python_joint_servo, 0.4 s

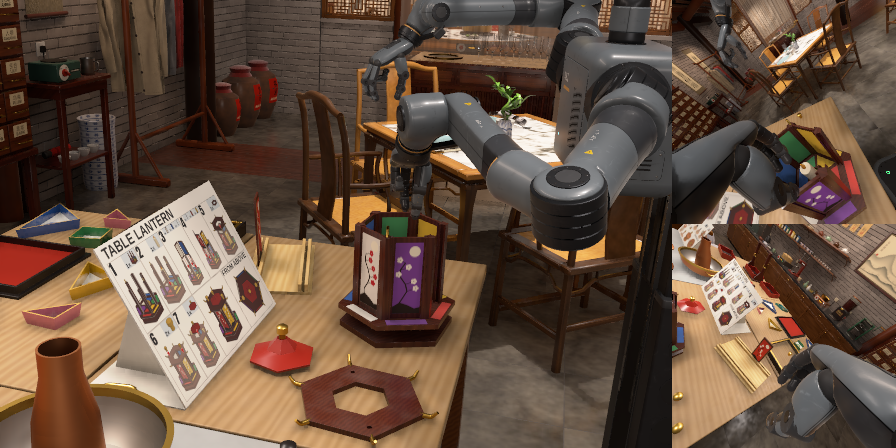R joints 97 123 -95 122 109 -52 -5, 483 -432 402, -1 0 -100, 94 35 -1, 41, tips 17 18 124, 26 75 125, 6 75 125, -13 40 66. L joints 33 66 -37 140 81 -63 -8, 404 65 279, -1 -2 -100, -18 98 -1, 26, tips 17 -25 124, 25 -68 125, 6 -67 125, -13 -40 62. Torso joints 784. Base. Camera 419 1406 712, 9 -94 -33, -99 -11 3
right.servo_j([1.693, 2.150, -1.654, 2.131, 1.903, -0.899, -0.091])
right.gripper.move(0.041)
right.move_thumb(0.017, 0.018, 0.124)
right.move_index(0.026, 0.075, 0.125)
right.move_middle(0.006, 0.075, 0.125)
right.move_ring(-0.013, 0.040, 0.066)
left.servo_j([0.576, 1.156, -0.651, 2.452, 1.417, -1.107, -0.147])
left.gripper.move(0.026)
left.move_thumb(0.017, -0.025, 0.124)
left.move_index(0.025, -0.068, 0.125)
left.move_middle(0.006, -0.067, 0.125)
left.move_ring(-0.013, -0.040, 0.062)
torso.move(0.784)
base.move(0.000, 0.000, 0.000)

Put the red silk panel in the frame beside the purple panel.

right.servo_j([1.692, 2.150, -1.655, 2.130, 1.904, -0.899, -0.093])
right.move_index(0.027, 0.075, 0.125)
right.move_ring(-0.013, 0.041, 0.066)
left.servo_j([0.609, 1.157, -0.635, 2.459, 1.442, -1.141, -0.121])
left.gripper.move(0.028)
left.move_thumb(0.017, -0.024, 0.124)
left.move_index(0.025, -0.070, 0.125)
left.move_middle(0.006, -0.068, 0.125)
left.move_ring(-0.013, -0.040, 0.066)
